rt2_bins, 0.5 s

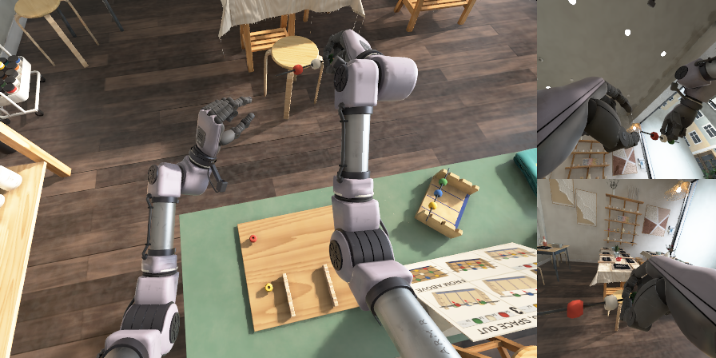R 757 -139 355, 42 45 -79, 91 -23 35, 0, tips 15 39 109, 21 51 110, 5 44 70, -11 41 62, -27 38 56. L 616 49 345, 64 -77 5, -10 -15 -98, 23, tips 15 -20 124, 23 -72 125, 5 -44 74, -11 -40 66, -27 -38 59. Base. Head 0 65. Camera 221 0 806, 43 0 -90, 0 -100 0

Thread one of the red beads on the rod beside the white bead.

0 126 71 75 123 142 55 255 128 128 128 128 128 128 128 128 128 128 128 128 128 128 128 128 128 128 128 128 128 194 128 128 128 128 128 128 128 128 128 128 128 128 128 128 128 128 128 128 128 128
